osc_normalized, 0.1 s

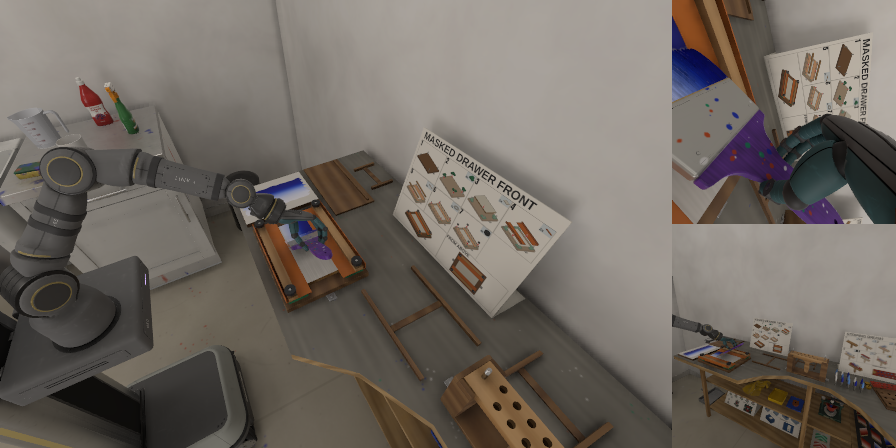R 629 -111 121, 9 -55 -83, 99 -1 11, 27, tips 14 20 104, 18 59 105, 4 61 105. Base. Camera 478 -609 703, 28 65 -71, 89 -45 -5

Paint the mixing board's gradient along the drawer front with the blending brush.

[-0.001, -0.077, 0.001, 0.000, 0.000, 0.000, 0.70, 0.000, 0.000, 0.000, 0.000, 0.000, 0.000, 0.000, 0.000, 0.000, 0.000, 0.000, 0.000]
